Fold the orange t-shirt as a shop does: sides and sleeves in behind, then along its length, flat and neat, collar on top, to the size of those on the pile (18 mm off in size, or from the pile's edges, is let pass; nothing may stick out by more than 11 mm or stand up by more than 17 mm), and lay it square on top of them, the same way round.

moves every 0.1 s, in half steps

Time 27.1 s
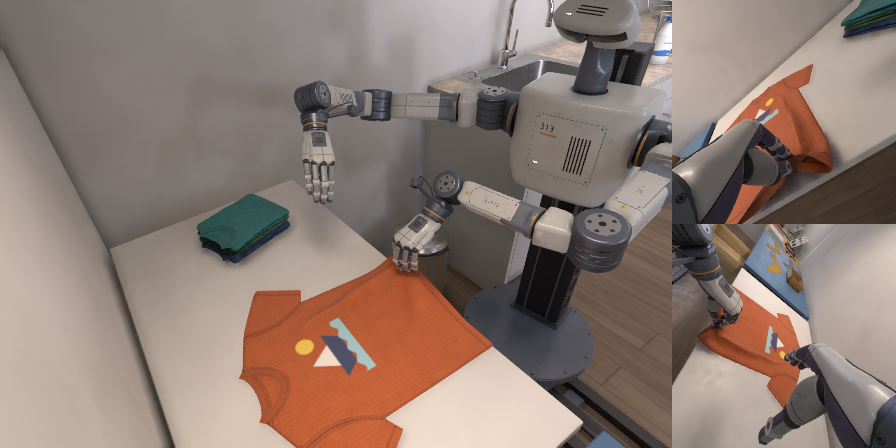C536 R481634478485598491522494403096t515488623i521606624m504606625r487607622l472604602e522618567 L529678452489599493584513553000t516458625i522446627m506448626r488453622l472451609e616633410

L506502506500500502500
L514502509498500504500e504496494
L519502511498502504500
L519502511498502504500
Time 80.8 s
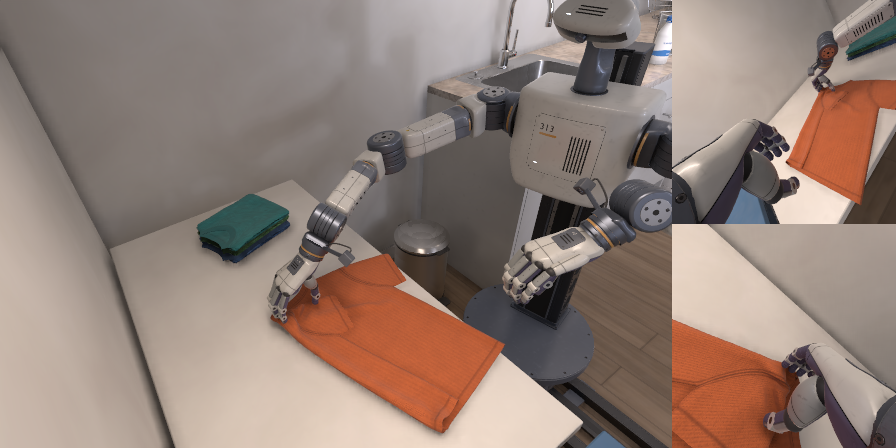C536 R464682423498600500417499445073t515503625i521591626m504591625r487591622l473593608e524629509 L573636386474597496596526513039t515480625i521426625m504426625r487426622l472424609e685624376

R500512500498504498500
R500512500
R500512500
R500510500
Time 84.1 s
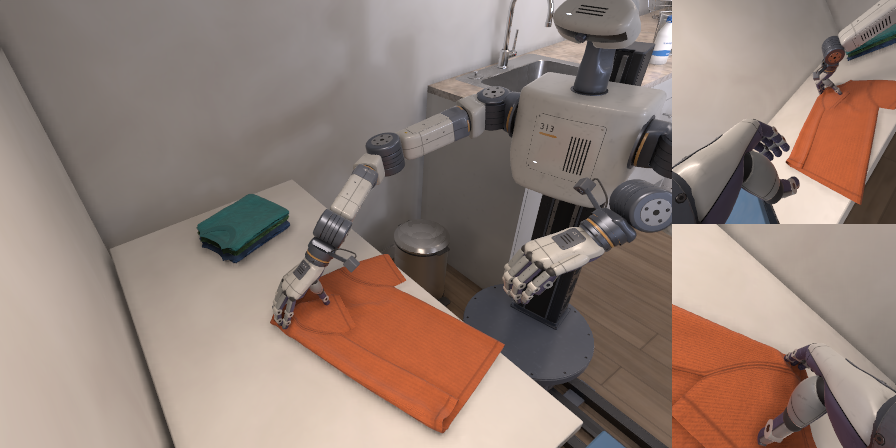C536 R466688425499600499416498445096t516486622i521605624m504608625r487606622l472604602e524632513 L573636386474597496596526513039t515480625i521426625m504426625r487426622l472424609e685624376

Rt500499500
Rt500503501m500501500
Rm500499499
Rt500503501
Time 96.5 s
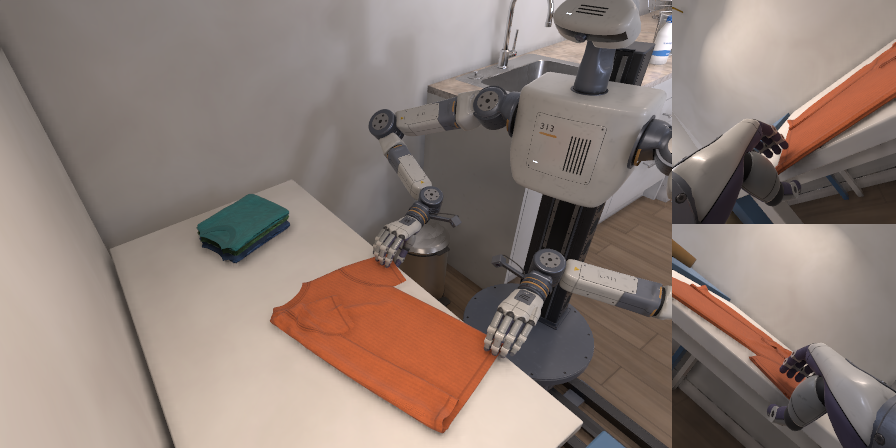C536 R523691467457577453448436444049t515515624i521579626m504579625r487580622l473581609e532642579 L571691396457577453552564557049t515485625i521421625m504421626r487421622l472418609e680670395

R500510500 L500512502
R500508500 L500508502
L500504500
hold
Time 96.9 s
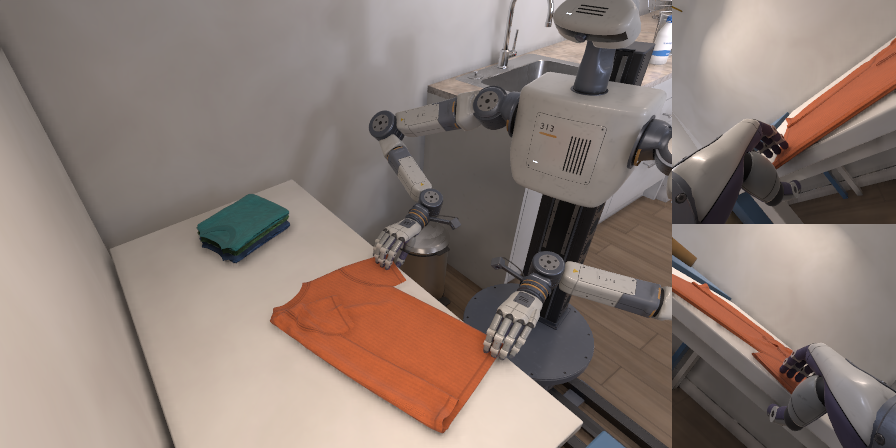C536 R523693467457577453448436444049t515515624i521579626m504579625r487580622l473581609e532643578 L571693397457577453552564557049t515485625i521421625m504421626r487421622l472418609e680671395

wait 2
R500500500 L500502500
R500502500
R500504500 L500504500
R500506502 L500504500
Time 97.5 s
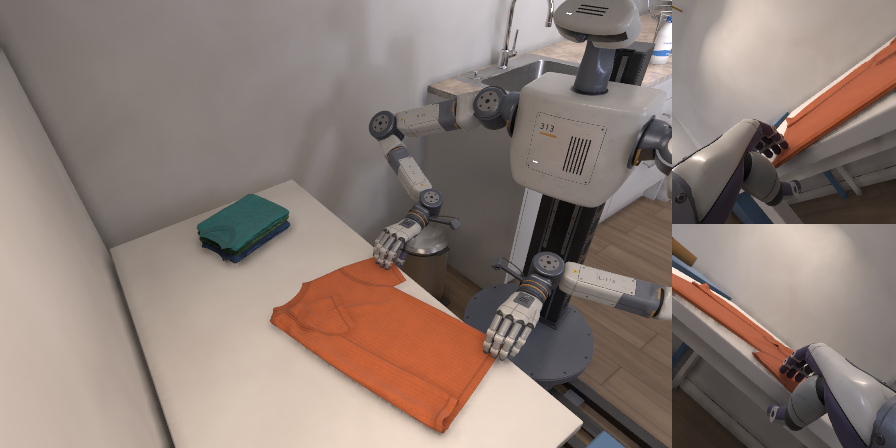C536 R523693467456577453448436444049t515515624i521579626m504579625r487580622l473581609e532643578 L571693396457577453552564557049t515485625i521421625m504421626r487421622l472418609e680671395

R504506504 L502504504
R506504506 L504504506
R508504508 L506504506
R506506508 L506504506m501501499
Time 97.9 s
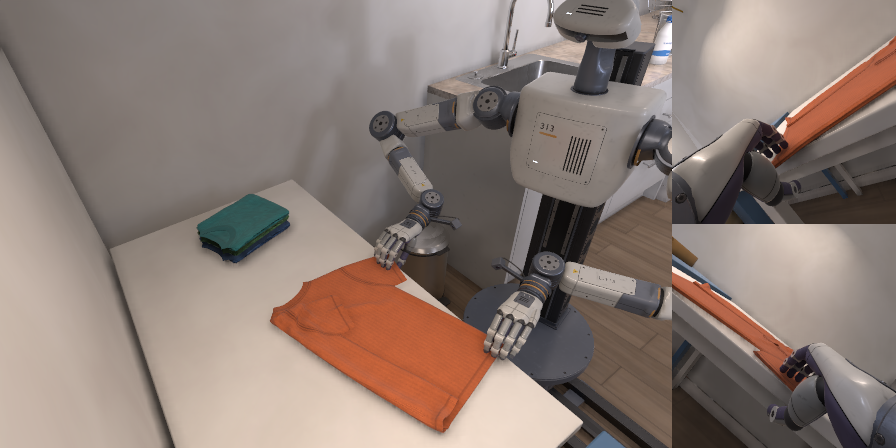C536 R524694468456576452448435444050t515515624i521580626m504580625r487580622l473581609e532644579 L572694397457577452552564556051t515485625i521420625m504419626r487421622l472418609e680672396

R506506508 L506502506
R506506510i500498500 L504502506
R508504510 L504504506i500502500m500502500
R508504510i501496499m500497499 L506504506
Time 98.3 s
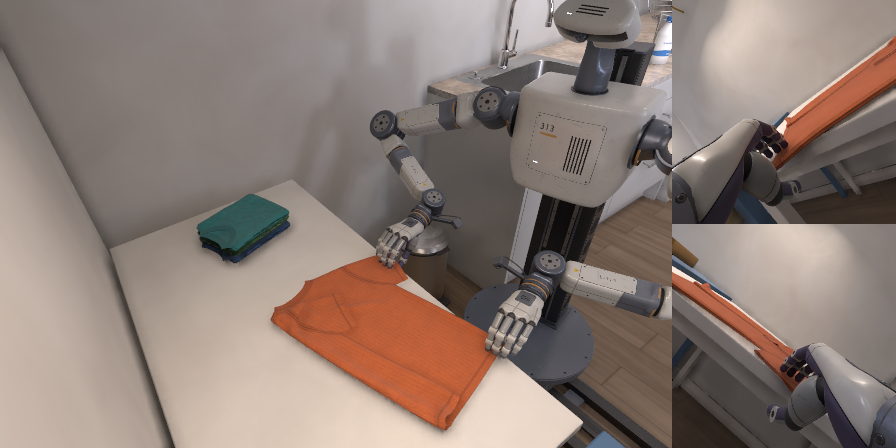C536 R526694470456576452449435444051t515515624i521582626m504581625r487580622l473581609e533643580 L573694398457577452552564556051t515485624i521419625m504419625r487421622l472418609e681672396

R506504510 L506504506
R506504510m500496499 L506504506i500503500m500503500
R506504508i500496500m500497500 L504504506
R506504508m500496500 L504504506m500504500
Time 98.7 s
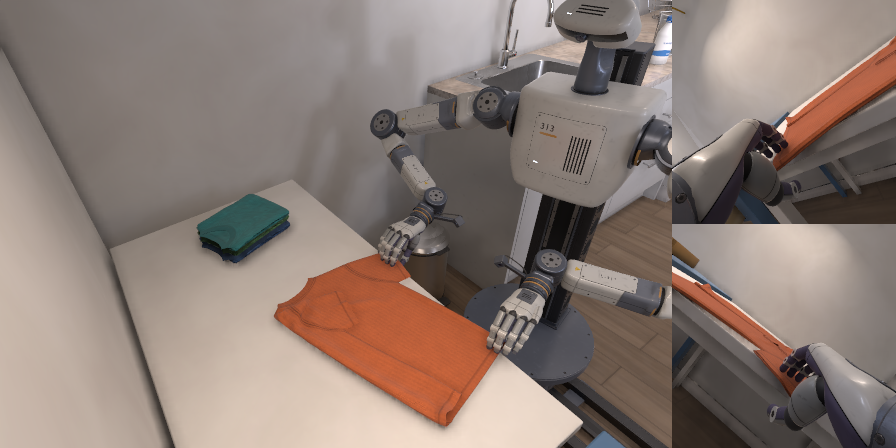C536 R527694472456576452449435444050t515515624i522580625m504580625r487580622l473581609e533643581 L574694400456576452552565556051t515485624i521419626m504419625r487421622l472418609e682673397

Li500504500
Ri499496500 Lm500504499
Ri499496500 L500504500
Li500504499m500505499
hold
Ri500496500
hold
Li500503500
hold
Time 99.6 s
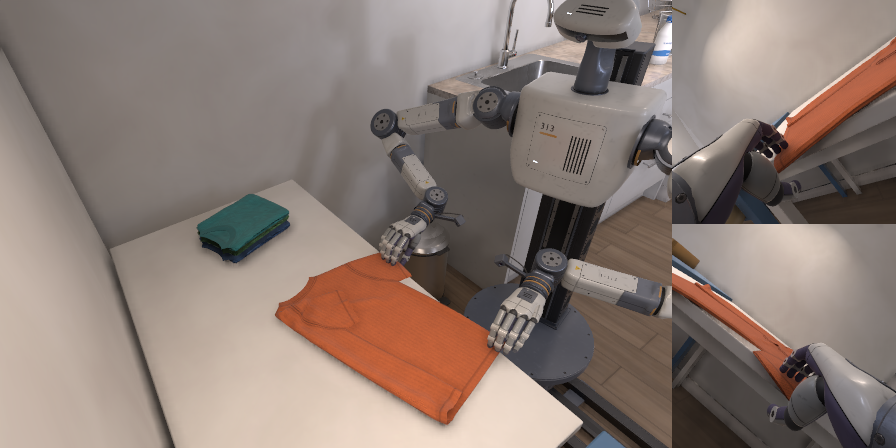C536 R528694472456576452449435444049t515515624i521579625m504579625r487580622l473581609e533643581 L574694400456576452551565556050t515485624i521421625m504420625r487421622l472418609e682673397

R498502500500498500500 L498502496500498502500
R496498496498498502500 L494498492496498504500
R492496492494500504500m500497500 L491496488494500504500m499503500
R489494488492500504500t500501500i500497499m500497500r500499500l500499500 L489494486494500504500t500499500m499502500r500501500l500501500
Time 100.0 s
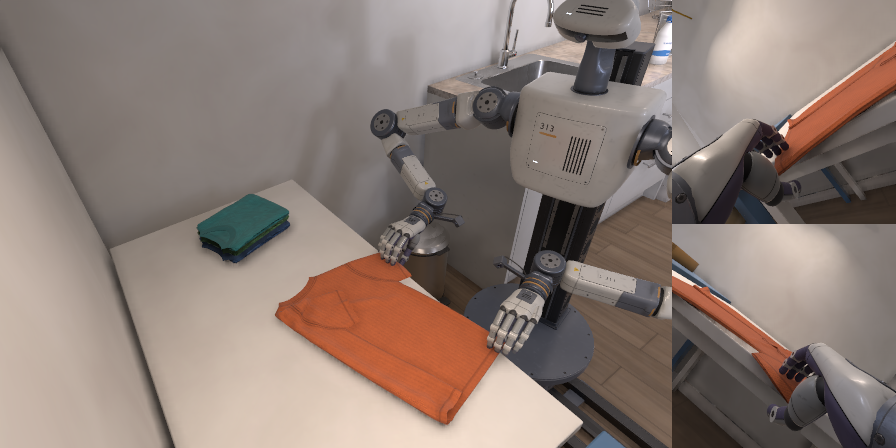C536 R527694471455574450450432445046t515515624i521576625m504576625r487580622l473581609e533643581 L573693399455574450550567555047t515485624i521424625m504424625r487421622l472418609e682673397

R487496487492500506500i500501500m500501500 L489494486494500506500i500499501m500500501
R487496487494500506500t500502500i500500501m500499500r500497500l500497500 L490494490492500508500t500498500i500501501m500501501r500503500l500502500
R490498490494500506500t500503500i500499500r500492500l500492500 L494496494492500506500t500496500i500502500m501501500r500508500l500508500
R496496496492500506500t500501500i500499500m500499500r500496500l500497500 L498496498492500506500t500499500m500502500r500504500l500504500
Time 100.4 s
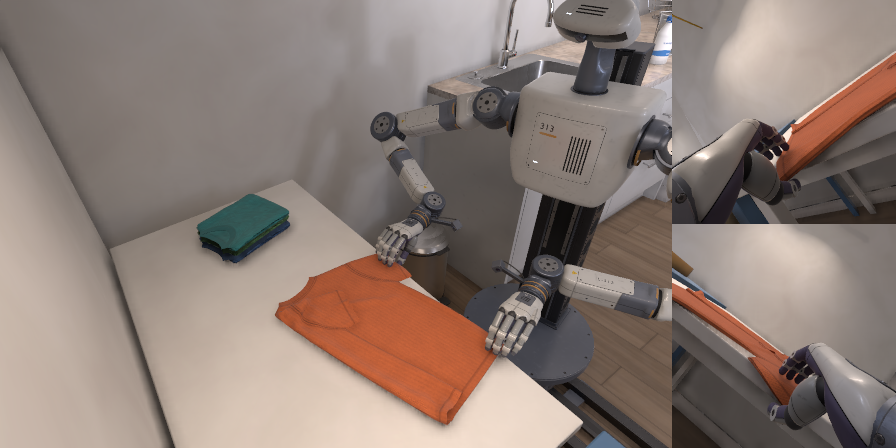C536 R524693469452569446454428448043t515517624i521575625m504575625r487574622l473576609e533645580 L572692397452569446546572551043t515483625i521425625m504425625r487426622l472424609e681673397

R502496500t500502500i500498499r500494499l500495500 L500496502t500496499i500503499r500507500l500507500
R502494502498500502500t500507500i500496500m500498500r500498499l500498500 L502496504498500502500t500499500i500501500r500502500l500501500
R502494502t500504500m500495500 L502494502t500495500i500503500m500504500l500502500
R502494504t500504500i500496500r500498500l500497500 L502494502t500499500i500500501m500501499r500502500l500503500
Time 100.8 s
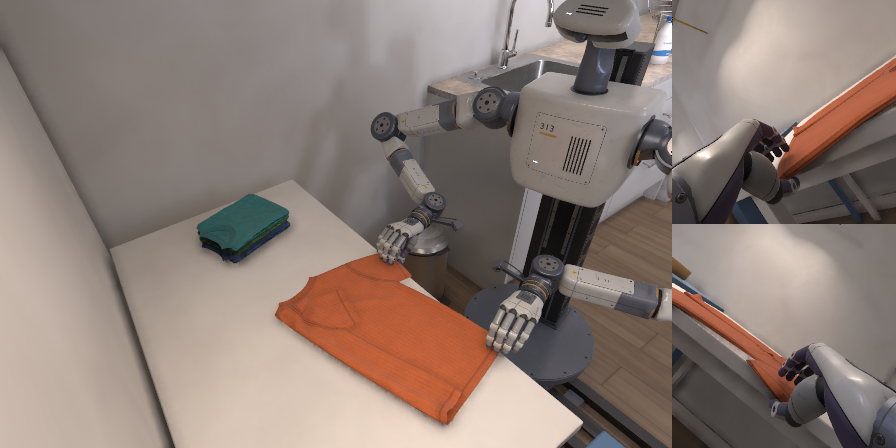C536 R525691469451568445455426450035t515522624i521572625m504572625r487571621l473573609e533645580 L572691397451567445545574550037t515480624i521427625m504428625r487429622l472427609e681673397

R502494504t500504500i500496500m500495500 L502494502t500494499i500503500m500503499r500503500
R502494504t500502500i500499500m500501500r500496500l500496500 L502496504t500496500i500505500m500505500r500504500l500504500
R502494502t499500500m500499500r500499500l500499500 L504496502i500506500m500504501
R502496502t500501500i501500500r500495500l500496500 L504496502t500497501i500505500m500504501r500504500l500504500
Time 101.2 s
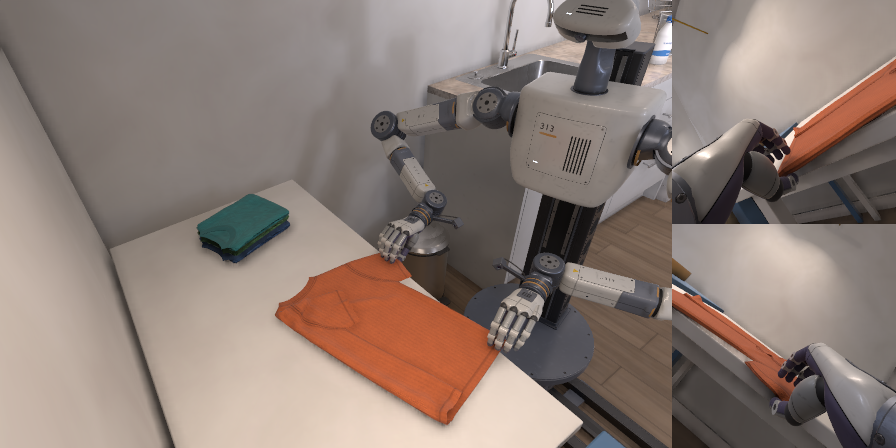C536 R525690470451568445455426450031t515524624i521570625m504570625r487568621l473570609e534644581 L572690398451567445545574550028t516475624i521432626m504432626r487433622l472431609e682673397

R502496504t500506499i500497500m500498500 L504494502t499496500i500505500m500505500
R502494504t500505500i500496500m500495500r500496500l500495500 L502494504t499496500i500506500m500506500r500505500l501505500
R502494504i500496500r500496500l500496500 L502494504t500495500m500505500
R502494502t500502500i500496500m500495500r500496500l500496500 L502494504t500495500i500505500m500505500r500505500l500505500
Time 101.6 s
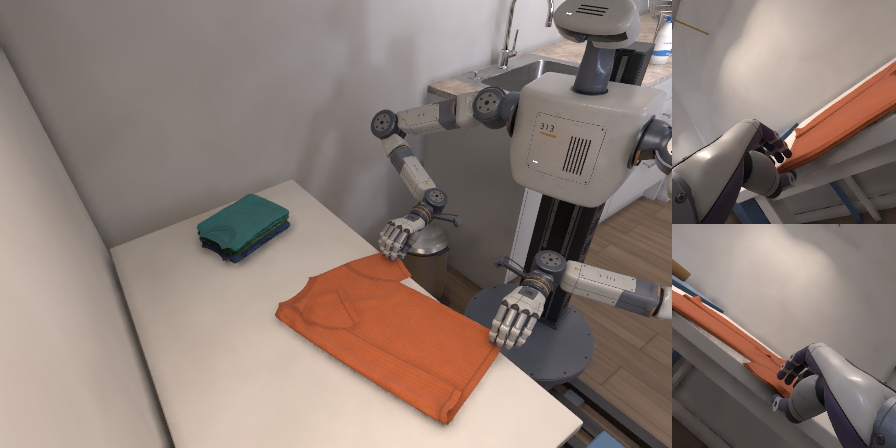C536 R526689470451568445455426450022t515528624i521566625m504566625r487563621l473564609e534644582 L573689399451567445545574550017t515470624i521439626m504438626r487438622l473436609e682673397

R504498504t500503500i500496500m500495500r500496500l500496500 L504498504t500495500i500506500m500506500r500506500l500505500
R506502506t500504500i500496500m500495500r500495500l500496500 L506502506t500495500i500506500m500506500r500506500l500505500
R506502506i500495500m500495500r500496500l500496500 Lt500495500i500506500m500506500r500506500l500505500
Rt500504500i500495500m500495500r500495500l500496500 L502498502t500495500i500506500m500506500r500506500l500505500
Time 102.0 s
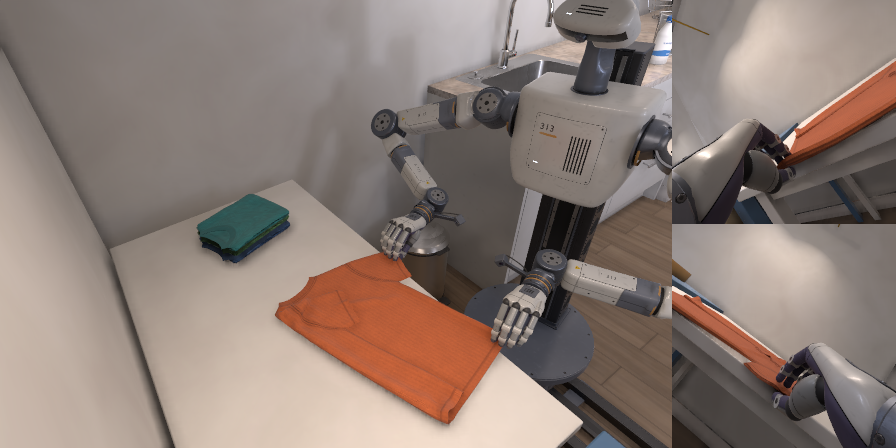C536 R527689471451568445455426450013t515532624i521560625m504560625r487557621l473559609e534643582 L574689399451567445545574550005t515465625i521445626m504445626r487445622l472442609e682674398

R500498500t500504500i500495500m500495500r500495500l500496500 Lt500495499i500507499m500506499r500506500l500505500e498494494
Rt500504500i500495500m500495500r500495500l500496500 Lt500494499i500507498m500506499r500506499l500505500
Rt500504500i500495500m500495500r500495500l500496500 Li500506498m500506499r500505499l500506500
Rt500504500i500495500m500495500r500495500l500496500 Lt500494500
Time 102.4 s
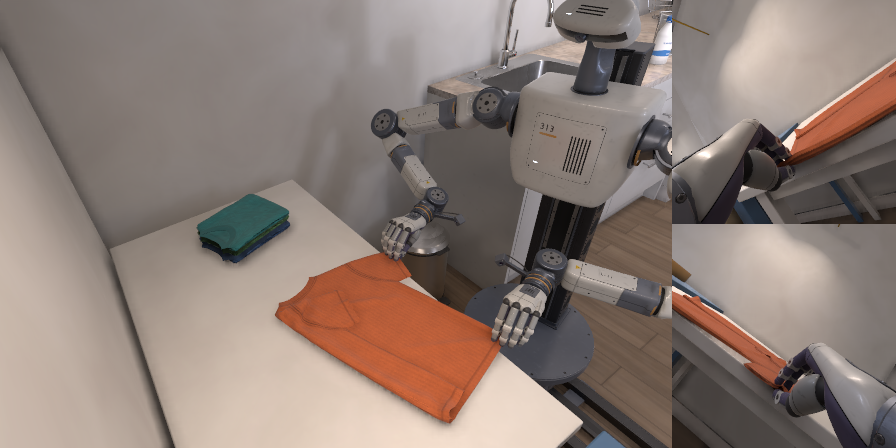C536 R527689471451568445455426450002t516537624i521554626m504554626r487551622l473554609e534643582 L574689399451567445545574550000t515463625i522449626m503451626r487452621l472449610e682673397

Rt499504500i500494500m500495500r500495500l500496500 Lt500493498m501502499
Rt499505500i500494499m500494500l500496500 Lt501485495i499509497m501504498
Rt500505500i500494499m500495500l500496500 Lt502479492i498513495m501506497
Rt500507499
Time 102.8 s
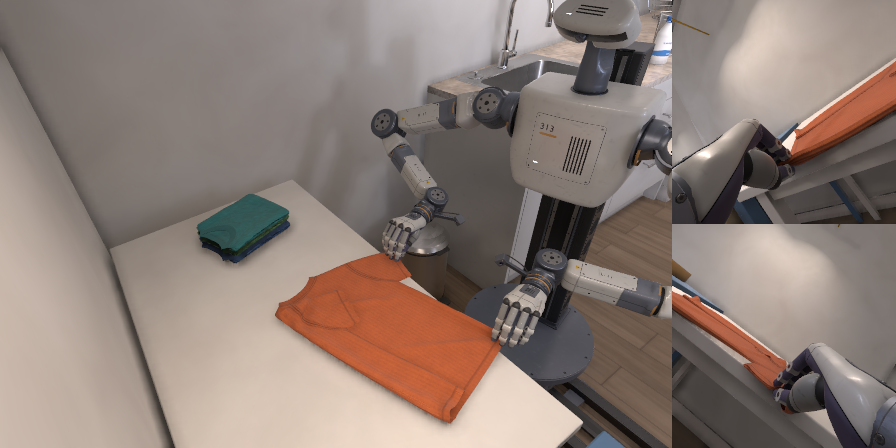C536 R527689471451568445455426450000t515537626i522551626m504550627r487547622l472550609e534643582 L574688399451567445545574550000t515462625i522449626m504451626r487453621l472451609e682673397

Rt501509497i499494498m500496498
Rt501517495i498491497m500494497
Rt502523491i498488495m501493496
hold
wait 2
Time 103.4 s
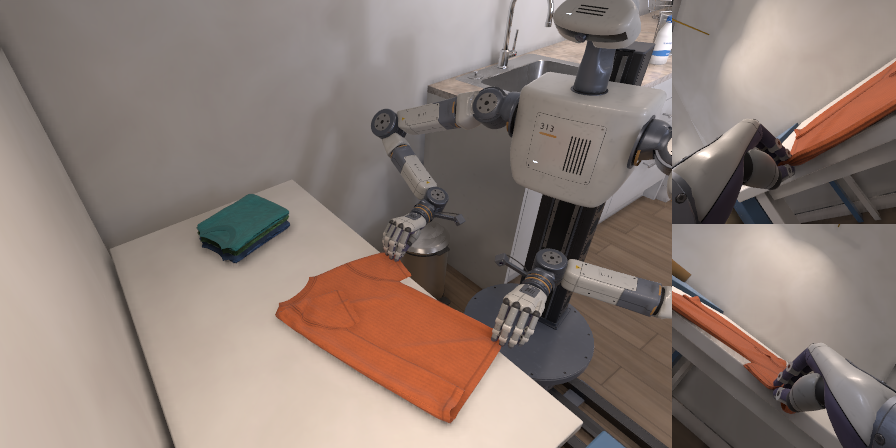C536 R527689471451568445455426450000t515539625i522552626m504549626r487547622l473549609e534643582 L574688399451567445545574550000t515462625i522449626m504451626r487453621l472451609e682673397

R500490500498502502500 L500498502
R500480498 L498494502498500502500
R500474498 L498490502
R500472498 L498488500
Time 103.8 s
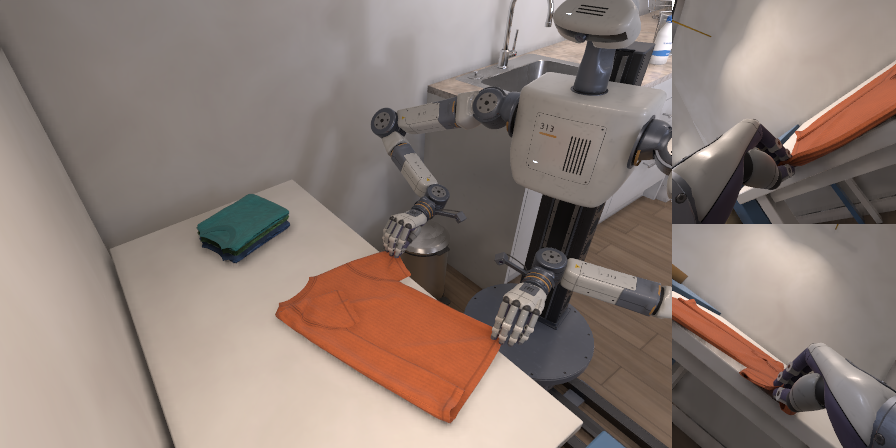C536 R527685471450567445455426451000t515539625i522552626m504549626r487547622l473549609e534642583 L574687400450567445545575549000t515462625i522449626m504451626r487453621l472451609e682673397

R498470498 L498486498
R496468496 L498488498
R494468494 L498488496
R494468490 L498486496
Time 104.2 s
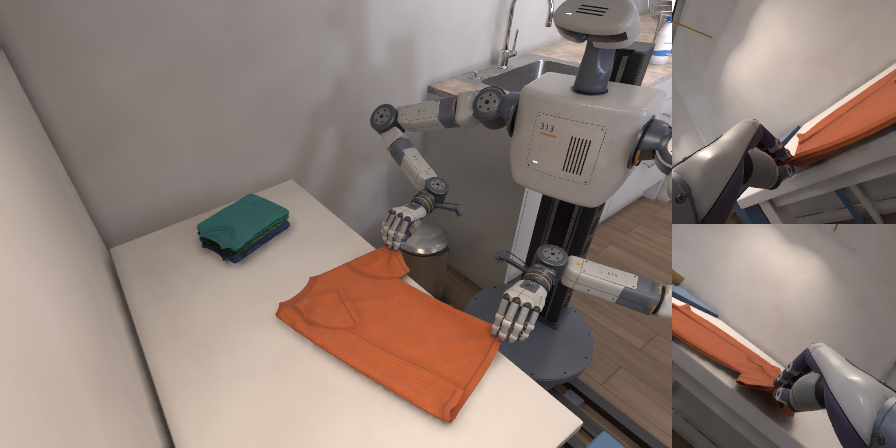C536 R526678470450567445455426451000t515539625i522552626m504549626r487547622l473549609e533640583 L573684399450566445545575549000t515462625i522449626m504451626r487453621l472451609e681672396

R492466490 L498484496502500500500
R489466488 L496484494502500498500
R487466487502500498500 L494486492504500496500
R485464485506500496500 L492486492506500494500
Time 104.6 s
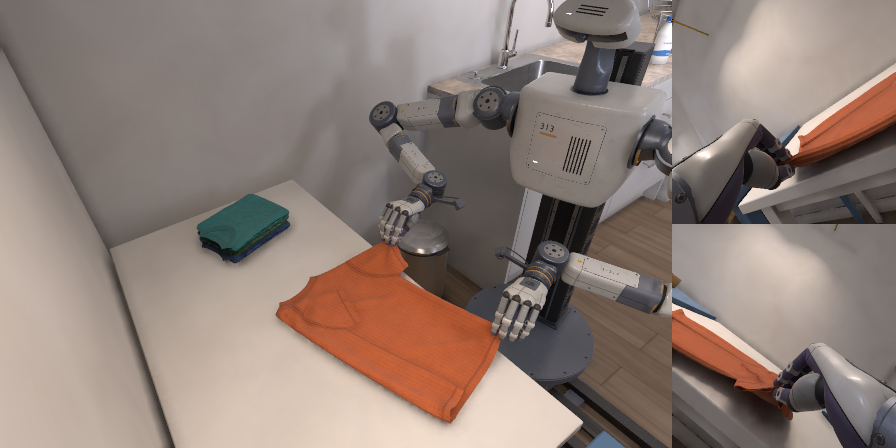C536 R524671467451568446454427450000t515539625i522552626m504549626r487547622l473549609e532638583 L572682398451569446546573551000t515462625i522449626m504451626r487453621l472451609e680671395

R481462481508500494500e488478491 L492484490510500492500
R479464479510500492500 L492482490512500489500
R477466477512500489500 L489482488513500487500
R477466475513500487500 L487482489517500485500e479476483
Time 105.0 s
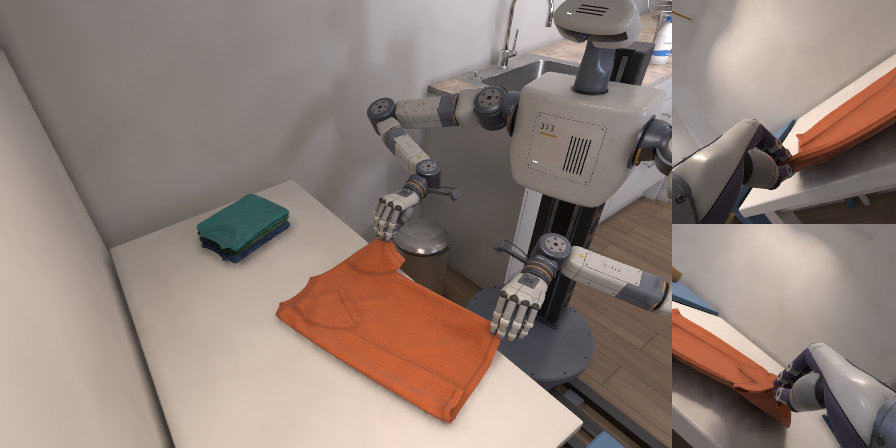C536 R519664463455575451450434445000t515539625i522552626m504549626r487547622l473549609e530634581 L570678396457577452551564557000t515462625i522449626m504451626r487453621l472451609e678669393

R475466471515500485500 L487484487519500481500
R473468469515500483500 L485486485521500479500
R468470467517500483500 L485486483525500479500
R466474466521500481500 L483486481525500477500
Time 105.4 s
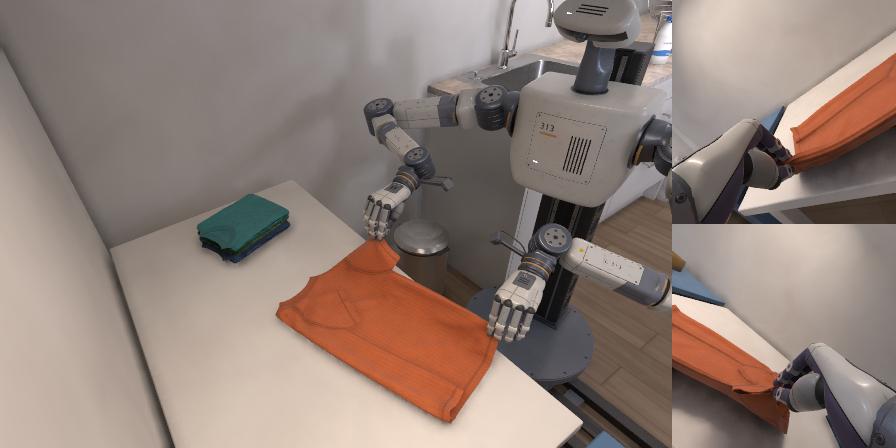C536 R514658457464585461443447437000t515539625i522552626m504549626r487547622l473549609e526631574 L568676393469589466559546566000t515462625i522449626m504451626r487453621l472451609e672664390

R466476464521500481500 L483488481527502475500
R464478462523500479500 L481490481529500475500
R462482460523500479500 L481490479529500475500e457466490
R462484458523500477500t502521492 L481492479529500473500
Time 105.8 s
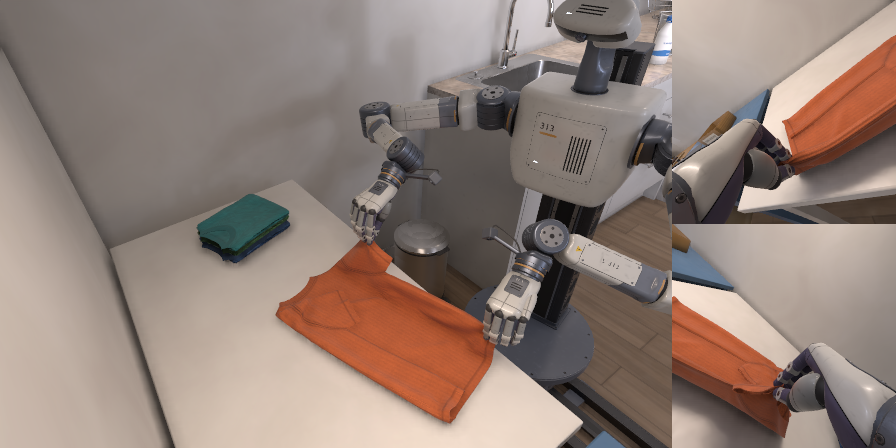C536 R507655449477594476437467430000t515539625i522552626m504549626r487547622l473549609e522628563 L565674390486598485566521573000t515462625i522449626m504451626r487453621l472451609e664658388

R462488458523500477500e481476433 L481494479529500473500
R462490458523500479500 L481496479531500473500
R462496458523500481500 L481498479529500473500
R462500458521502481500 L479498479527500475500
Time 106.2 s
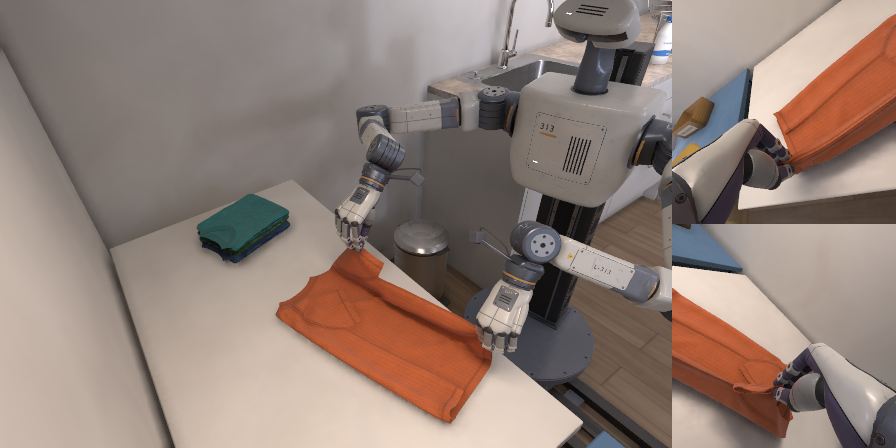C536 R500653441492599492433489426000t515539625i522552626m504549626r487547622l473549609e518624548 L562674386505600506567492574000t515462625i522449626m504451626r487453621l472451609e655652388

R462504460519502481500 L481502481525500477500
R462506462519500483500 L483502481523500479500
R464510462517500485500 L483504483521500481500
R464512462515500487500 L483506481519500483500
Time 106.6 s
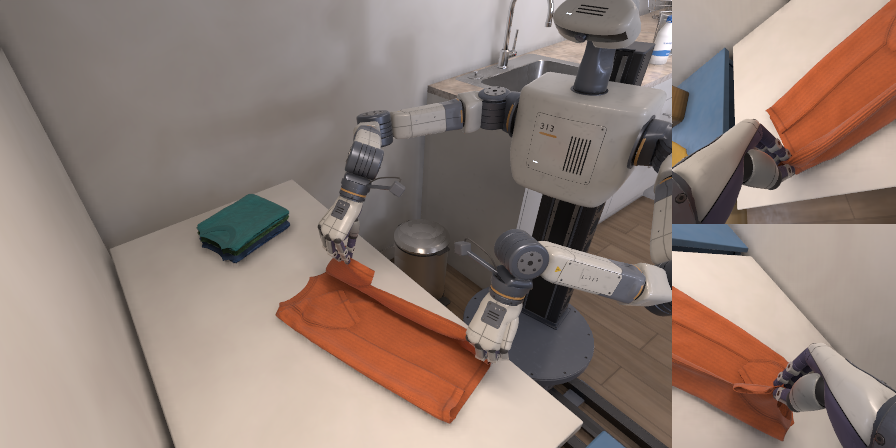C536 R493655434505600505433507426000t515539625i522552626m504549626r487547622l473549609e518622532 L559674383520595522564470571000t515462625i522449626m504452626r487453621l472451609e645647390

R466516466512500489500 L483508483515500485500
R468518467510500492500 L485508485513500487500
R471520469508500494500 L489506486510500492500
R473522471506500496500 L491508488506500494500
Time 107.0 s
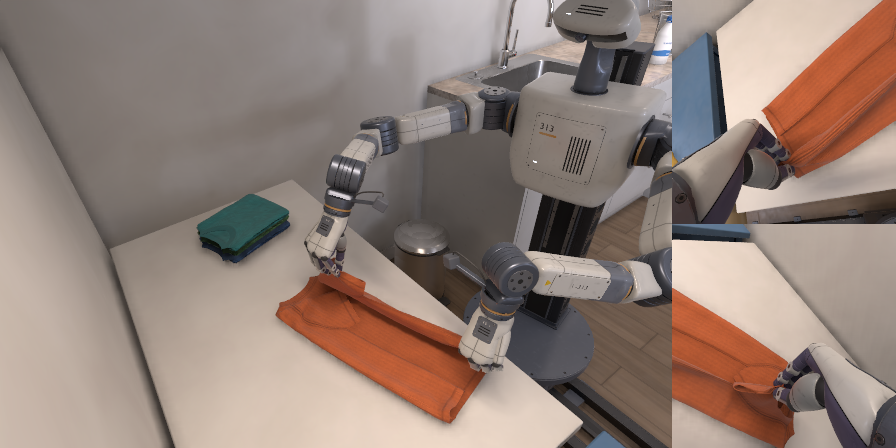C536 R486658427511599512434516427000t515539625i522552626m504549626r487547622l473549609e521621519 L556675380528591531561459567000t515462625i522449626m504452626r487453621l472451609e638643392

R477524473 L489508488
R479526477 L490508490
R479526479 L492508490
R481526481 L494510494
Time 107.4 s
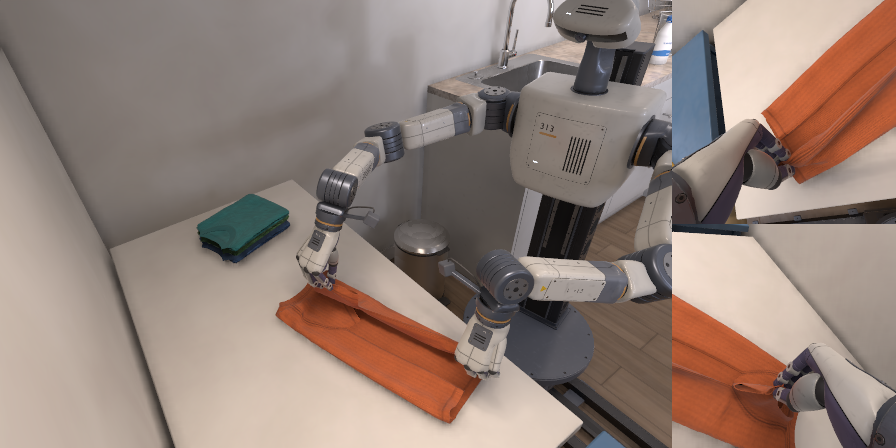C536 R482664422511599513434517427000t515539625i522552626m504549626r487547622l473549609e523622511 L554677378528591531561458567000t515462625i522449626m504452626r487453621l472451609e635641394

R485526483 L494510494
R487528485 L496510494
R487528489 L496510494
R490528490 L496510496
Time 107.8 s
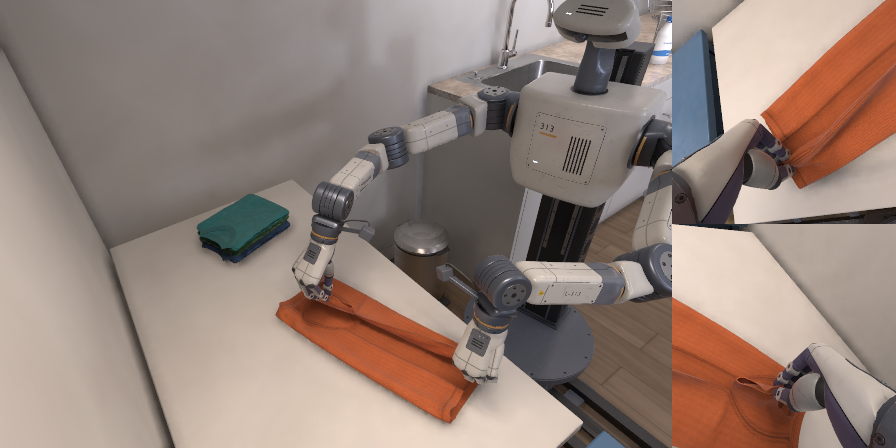C536 R479669419511599513434517427000t515539625i522552626m504549626r487547622l473549609e525624506 L553679377528591531561458567000t515462625i522449626m504452626r487453621l472451609e635641394

R492526492 L498510496
R494526492 L498508498
R496526494 L500508498
R496524496 L500508500
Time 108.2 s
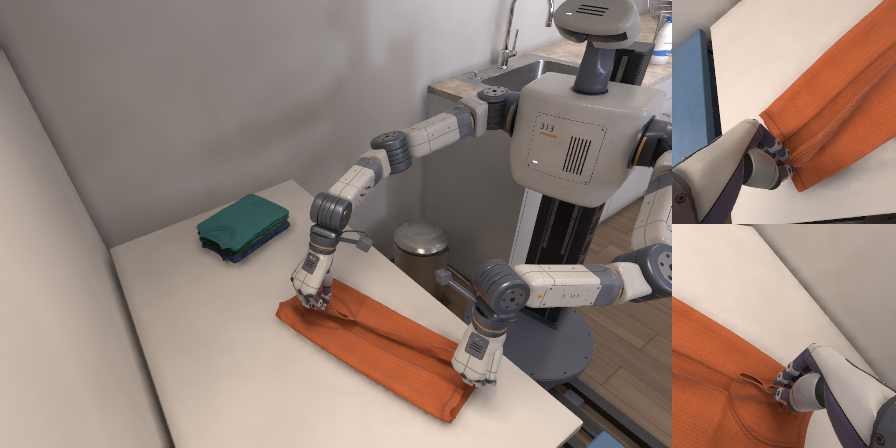C536 R478675418511599512434517427000t515539625i522552626m504549626r487547622l473549609e527626503 L553681377528591531561458567000t515462625i522449626m504452626r487453621l472451609e634642395

R498524498e502504496 L500508500
R500522498 L500508500
R500520500 L500506500
R500518500 L500506500
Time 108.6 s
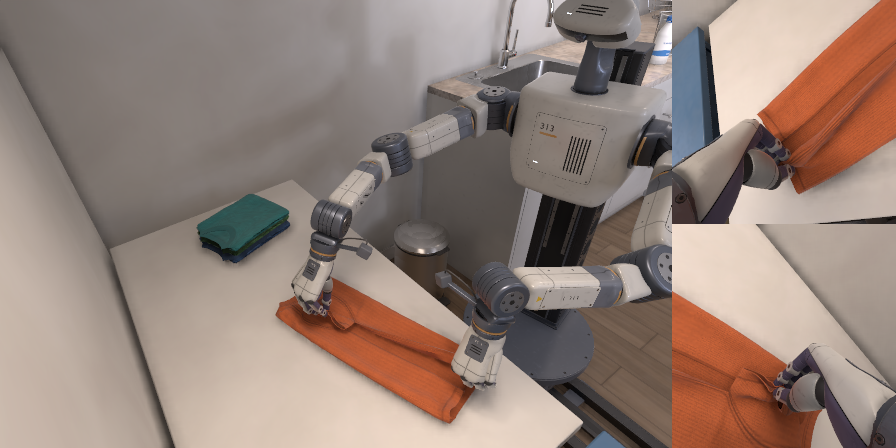C536 R478679418511599513434517427000t515539625i522552626m504549626r487547622l473549609e527627503 L553682377528591531561458567000t515462625i522449626m504452626r487453621l472451609e634643395

R500512500
hold
hold
hold
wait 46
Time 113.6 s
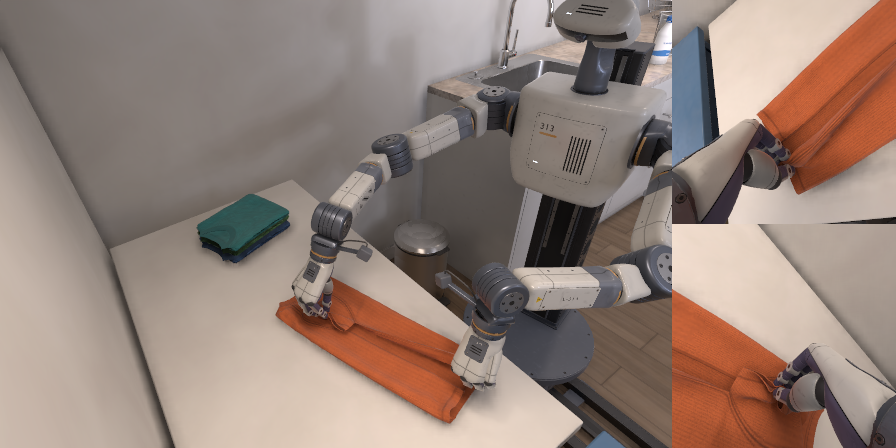C536 R478680418511599512434517427000t515539625i522552626m504549626r487547622l473549609e527628503 L553683377528591531561458567000t515462625i522449626m504452626r487453621l472451609e634643395

R513486513496500502500 L506496506496500504500
R525474527494500504500 L511492512490500510500
R532466539492500506500 L515490515487500513500
R534466536492500506500 L515488517486500511500
